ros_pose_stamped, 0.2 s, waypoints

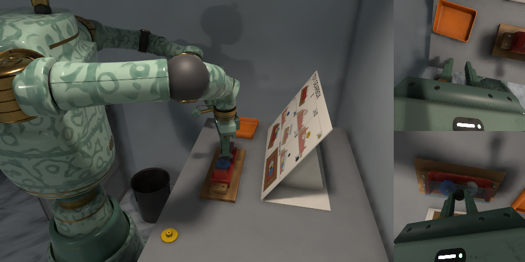R 504 -19 96, -1 0 -100, 1 100 0, 23. L 509 240 130, 33 0 -94, -41 -90 -14, 28. Base. Camera 349 -767 623, 8 86 -51, 99 -12 -6
right_pose: {position: {x: 0.5037, y: -0.0191, z: 0.0965}, orientation: {x: -0.007, y: -1.000, z: 0.001, w: 0.003}}
right_gripper: {position: 0.0231}
left_pose: {position: {x: 0.5094, y: 0.2404, z: 0.1304}, orientation: {x: -0.961, y: 0.217, z: -0.166, w: 0.036}}
left_gripper: {position: 0.0280}
base: {forward: 0.0000, left: 0.0000, turn_left: 0.000}

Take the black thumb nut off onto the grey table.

right_pose: {position: {x: 0.5042, y: -0.0190, z: 0.0959}, orientation: {x: 0.136, y: -0.991, z: 0.002, w: 0.003}}
right_gripper: {position: 0.0000}
left_pose: {position: {x: 0.5097, y: 0.2399, z: 0.1303}, orientation: {x: -0.961, y: 0.217, z: -0.166, w: 0.036}}
base: {forward: 0.0001, left: -0.0001, turn_left: 0.000}
